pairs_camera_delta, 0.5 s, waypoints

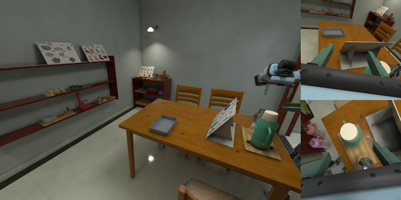R 861 -36 855, -31 95 2, -71 -25 66, 102. L 718 35 656, -59 -3 81, 79 -21 57, 80. Base. Camera 1413, -1 -93 -36

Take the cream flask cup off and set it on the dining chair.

R: position x=-17 y=+30 z=-11 rotation rx=+2.1 ry=+0.2 rz=-1.7 | L: position x=+10 y=+9 z=-2 rotation rx=-3.3 ry=+6.4 rz=+1.5 grip=-20 | base forward=+0 left=+0 turn_left=+0.0
